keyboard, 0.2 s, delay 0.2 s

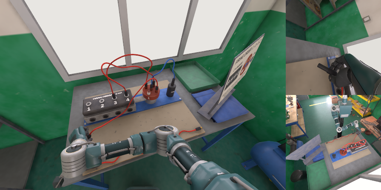R -272 557 217, 17 88 44, -83 -11 54, 12, tips 15 35 124, 23 63 125, 6 61 125, -10 42 56, -22 41 51. Base. Camera 681, 0 74 67, 100 0 0

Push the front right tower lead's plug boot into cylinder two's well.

> a2 r17 w8 i8 q2 l4 x12 thumb -1 -1 1
